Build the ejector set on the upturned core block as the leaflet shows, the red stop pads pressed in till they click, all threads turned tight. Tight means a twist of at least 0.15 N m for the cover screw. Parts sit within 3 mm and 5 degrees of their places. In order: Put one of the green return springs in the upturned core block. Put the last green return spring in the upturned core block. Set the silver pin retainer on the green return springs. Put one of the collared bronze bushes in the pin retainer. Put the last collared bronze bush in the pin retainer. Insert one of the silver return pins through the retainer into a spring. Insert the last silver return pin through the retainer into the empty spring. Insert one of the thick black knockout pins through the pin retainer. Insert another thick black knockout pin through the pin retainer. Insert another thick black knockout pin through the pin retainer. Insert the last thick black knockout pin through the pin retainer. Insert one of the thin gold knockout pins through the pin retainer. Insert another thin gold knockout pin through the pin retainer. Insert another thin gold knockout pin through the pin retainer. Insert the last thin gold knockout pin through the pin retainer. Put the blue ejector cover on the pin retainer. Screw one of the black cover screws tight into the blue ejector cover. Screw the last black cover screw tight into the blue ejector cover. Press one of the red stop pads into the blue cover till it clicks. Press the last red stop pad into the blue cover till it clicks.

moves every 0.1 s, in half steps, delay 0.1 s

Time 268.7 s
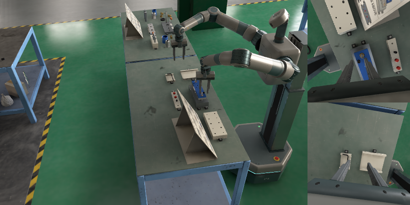C539 R538798764500600500599500513067e611720807 L577810660500600500400500505035e615700596

hold
hold
L502500499501524502500
L502500499501568502500
L502500499500608500500
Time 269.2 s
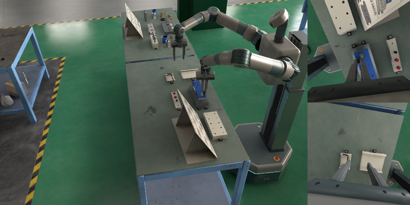C539 R538798764500600500599500513067e611720807 L577810660500600500400500507011e615700596

L502500499500634500500e489542478
L502500499500642500500
L502500499500646500500
L502500499501646502500
L502500499501646502500
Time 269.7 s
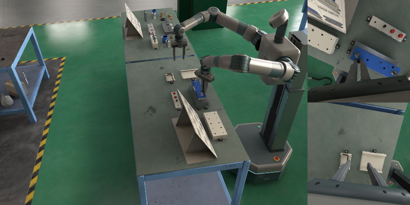C539 R538798764500600500599500513067e611720807 L577810660500600500440500580010e613707591

L502500499501646502500e491538481
L502500499500646500500
L502500499500646500500
L502500499500646500500
L502500499500646500500e494534487
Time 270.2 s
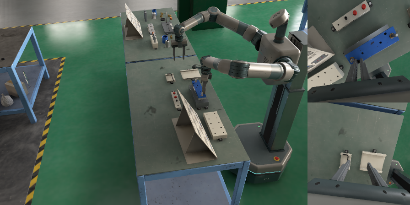C539 R538798764500600500599500513067e611720807 L577810660500600500536500593010e612714587

L503500497500648500500
L503500497500648500500
L502498499500646500500
L502498499500646500500e495528494
L502498499500646500500
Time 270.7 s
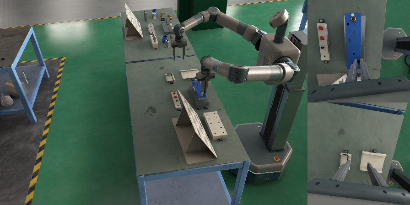C539 R538798764500600500599500513067e611720807 L577810660500600500598500519010e611721585

L502498499500646500500
L502498499500646500500e495526497
L502498499500646500500
L502498499500646500500
L502498499500622500500
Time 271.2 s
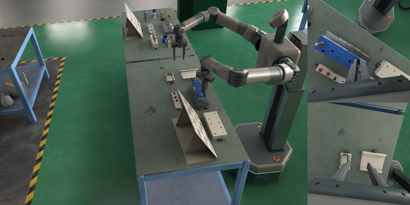C539 R538798764500600500599500513067e611720807 L577810660500600500568500427010e610725583

L502498499500580500500
Le498502501
hold
hold
hold
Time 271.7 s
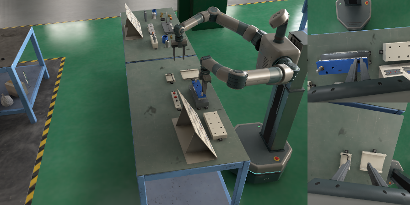C539 R538798764500600500599500513067e611720807 L577810660500600500520500402010e610728583

L502498499500456500540
L502498499500410500540
L503498497500372500540
L504498499500360500533e501482507
L504498499500356500500
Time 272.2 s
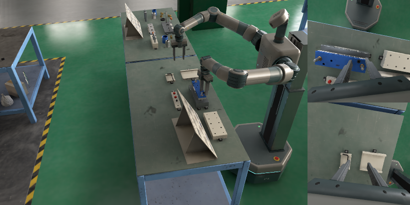C539 R538798764500600500599500513067e611720807 L577810660500600500554500416051e610726583

L504498499500354500500
L504498499500354500500e502478509
L502498499500354500500
L502498499500354500500
L502500499500354500500e502476511
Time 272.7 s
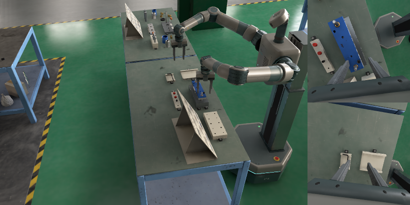C539 R538798764500600500599500513067e611720807 L577810660500600500600500500076e611721584

L502498499501354502500
L503498497500354500500
L503498497500354500500e503472516
L503498497500354500500
L502498499500354500500
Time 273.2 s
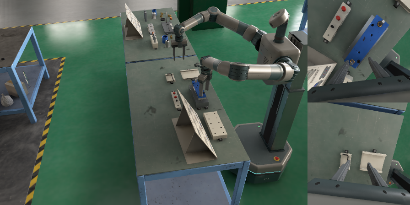C539 R538798764500600500599500513067e611720807 L577810660500600500553500585076e612716586

L503498500500354500500
L502498499500354500500e504470520
L502498499500354500500
L502498499500354500500
L502498499500354500500
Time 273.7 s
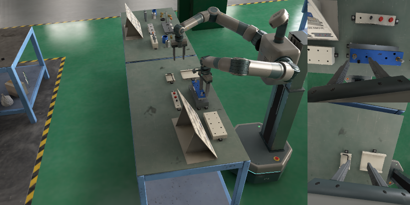C539 R538798764500600500599500513067e611720807 L577810660500600500456500590076e613709590

L503498497500354500500e507462529
L503498497500360500500
L504498499500398500500
L502498499500442500500
hold
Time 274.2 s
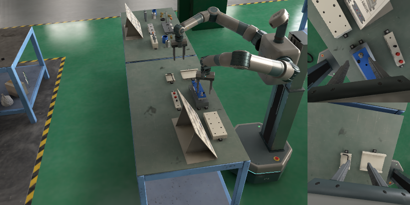C539 R538798764500600500599500513067e611720807 L577810660500600500401500515076e615702595

hold
L503498497
hold
hold
L503498500500500500460
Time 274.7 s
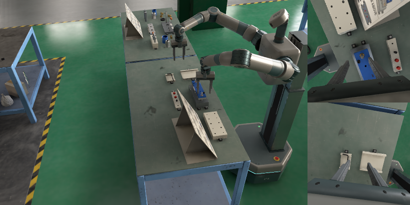C539 R538798764500600500599500513067e611720807 L577810660500600500400500505076e615701595

L503498500500500500460
L504498499500500500460
L503498497500500500464
hold
hold
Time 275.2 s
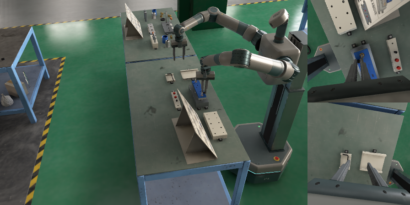C539 R538798764500600500599500513067e611720807 L577810660500600500400500505011e615701595

L503498497500524500500
L503498497500568500500
L503498497500608500500
L503498497501632502500
L503498497501642502500
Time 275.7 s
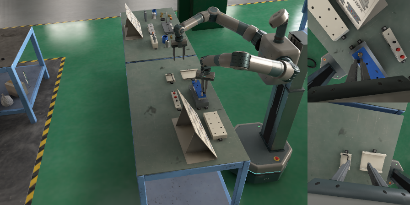C539 R538798764500600500599500513067e611720807 L577810660500600500409500542011e614703594

L502498499501644502500e490542479
L502498499500646500500
L502498499500646500500
L502498499500646500500
L502498499500646500500e491536487
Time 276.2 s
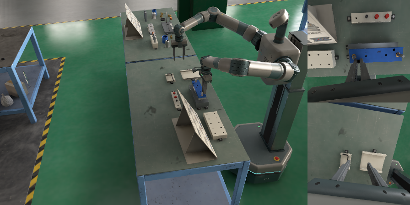C539 R538798764500600500599500513067e611720807 L577810660500600500486500599010e613711589

L502498499500646500500
L502498499500646500500
L502498499500646500500e494534487
L502496499500646500500
L502496499500646500500e495528491
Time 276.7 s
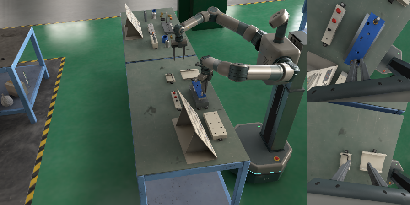C539 R538798764500600500599500513067e611720807 L577810660500600500576500564010e611718586

L502496499502648499500
L503496500502648499500
L504496499500646500500e496526493
L504496499501646502500
L503496500500646500500
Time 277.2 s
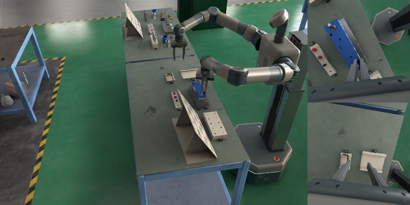C539 R538798764500600500599500513067e611720807 L577810660500600500595500469010e611723584

L503496500500646500500e496522495
L503496500500646500500
L504496499500622500500
L504496499500580500500
hold
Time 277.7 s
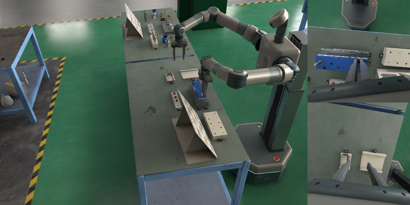C539 R538798764500600500599500513067e611720807 L577810660500600500530500404010e610727583

hold
hold
hold
L504496499500456500540e500492506
L504496499500410500540
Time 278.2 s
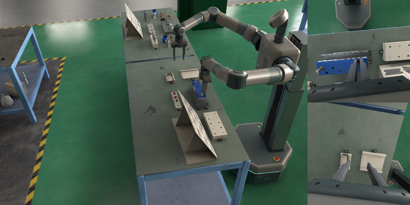C539 R538798764500600500599500513067e611720807 L577810660500600500520500402010e610728582

L502496499500372500540
L500498497502358499525e501482507
L500500497502356499500
L502500499502354499500
L504498499500354500500
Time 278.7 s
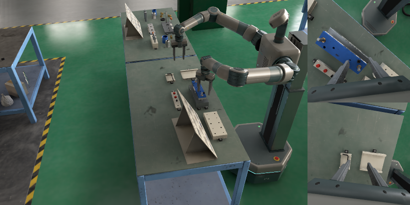C539 R538798764500600500599500513067e611720807 L577810660500600500588500452075e611724583

L502498499500354500500e502478509
L502498499500354500500
L503498497500354500500
L502498499500354500500
L503498497500354500500e503474513
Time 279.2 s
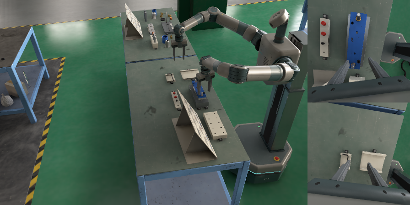C539 R538798764500600500599500513067e611720807 L577810660500600500587500549075e611720585

L502498499500354500500
L502496499500354500500
L503498500500354500500
L503498497500354500500e505468517
L503498497500354500500
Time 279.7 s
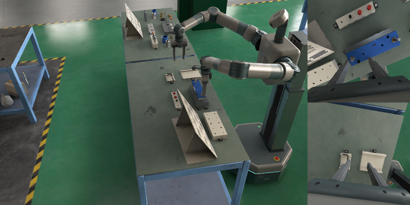C539 R538798764500600500599500513067e611720807 L577810660500600500505500600075e612714587

L503498497498354501500
L503498500500354500500
L502498499500354500500
L502498499500354500500e507464529
L503498497500360500500
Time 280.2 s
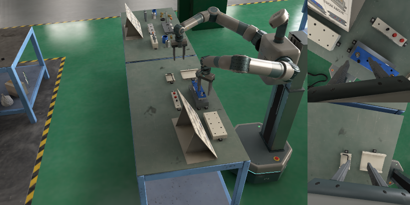C539 R538798764500600500599500513067e611720807 L577810660500600500418500557075e614707591

L503498497500398500500
hold
L503498497500478500500
hold
hold
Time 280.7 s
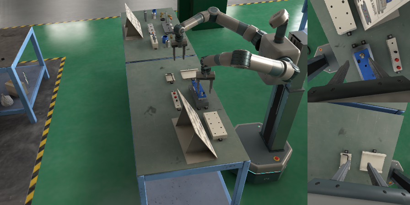C539 R538798764500600500599500513067e611720807 L577810660500600500400500506075e615701595

hold
L502498499500500500460
L502498499500500500460
L502498499500500500460
L502500499500500500463
hold
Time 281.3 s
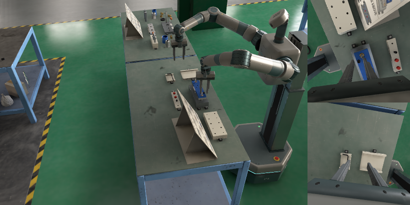C539 R538798764500600500599500513067e611720807 L577810660500600500400500505034e615701595

hold
L502500499500524500500
L502500499500568500500
L502500499500608500500
L502500499501632502500
